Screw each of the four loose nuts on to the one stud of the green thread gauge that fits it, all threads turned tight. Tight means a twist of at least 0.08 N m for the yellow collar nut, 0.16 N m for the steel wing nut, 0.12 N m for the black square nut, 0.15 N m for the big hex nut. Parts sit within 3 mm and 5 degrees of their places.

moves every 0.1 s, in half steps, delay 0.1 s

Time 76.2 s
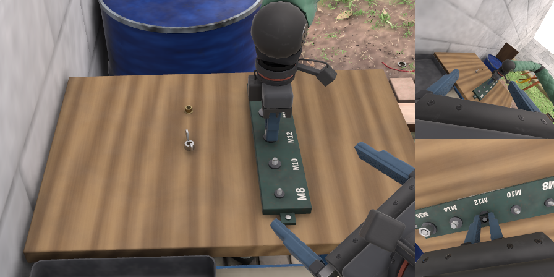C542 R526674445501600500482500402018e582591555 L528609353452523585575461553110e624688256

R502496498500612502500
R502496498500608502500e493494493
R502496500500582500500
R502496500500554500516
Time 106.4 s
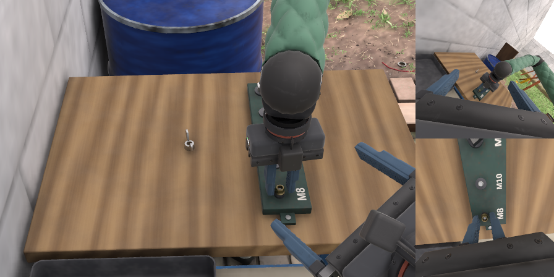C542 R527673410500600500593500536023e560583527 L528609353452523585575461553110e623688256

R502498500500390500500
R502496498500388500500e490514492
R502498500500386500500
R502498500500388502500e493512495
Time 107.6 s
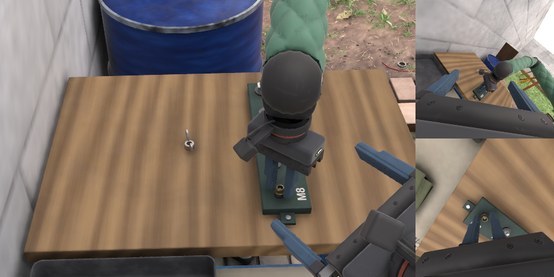C542 R527673410500600500416500555023e560589529 L528609353452523585575461553110e623688256

hold
R502498500500502500477
hold
hold
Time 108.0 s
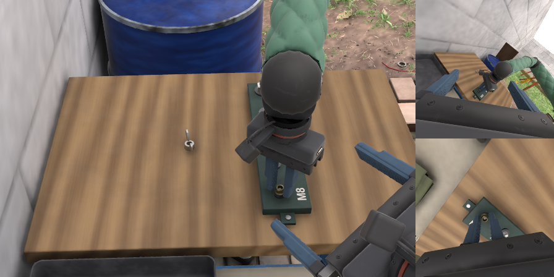C542 R527673410500600500416500555013e560589529 L528609353452523585575461553110e623688256

R502496500
hold
hold
R502496500500546500500e494498489
R502496500500592500500
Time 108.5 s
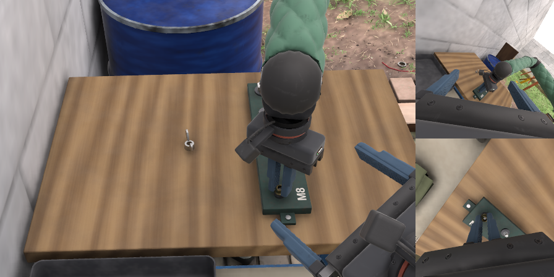C542 R527673410500600500424500565012e560588529 L528609353452523585575461553110e623688256

R502496500500610502500e494494487
R502496500500610502500
R502496500500610500500e494494487
R502496500500610500500
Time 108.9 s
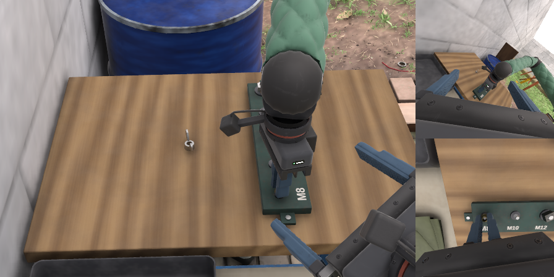C542 R527673410500600500506500600012e560587528 L528609353452523585575461553110e623688256

R502496500502612500500e494490487
R502496500500612500500
R504496499500614500500e493494485
R502496500500614500500
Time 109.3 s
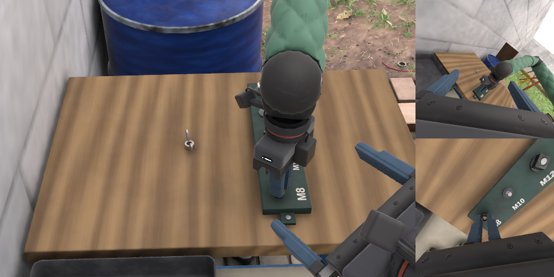C542 R527673410500600500579500562012e560584528 L528609353452523585575461553110e623688256

R502496498500612500500e493490485
R502496498500610500500
R502496498500612500500e493490485
R502496500500610500500
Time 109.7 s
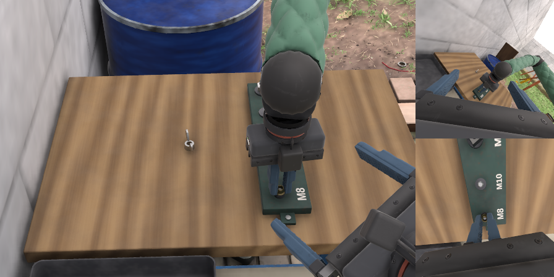C542 R527673410500600500599500484012e561582527 L528609353452523585575461553110e623688256

R502496498500610500500e494494487
R502496498500612500500e496488487
R502496498500612500500
R502496498500612500500e496490489
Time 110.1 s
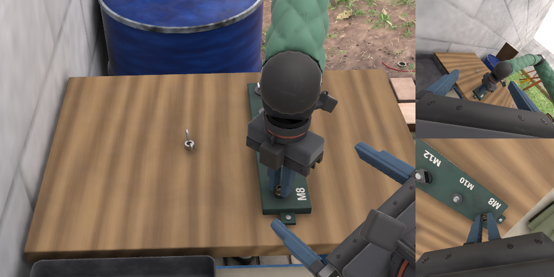C542 R527673410501600500555499416012e561579526 L528609353452523585575461553110e623688256

R502496498500610502500
R502496498500612502500e493490483
R502496498500612500500e493490485
R502496498500612500500e496486487
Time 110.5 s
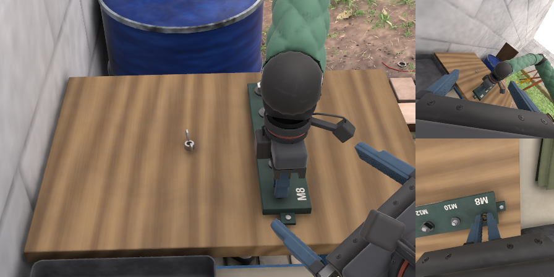C542 R527673410500600500475500403012e561576525 L528609353452523585575461553110e623688256

R502496500500610502500
R502496500500610502500e495488485
R502496500500592500500
R502496500500568500511
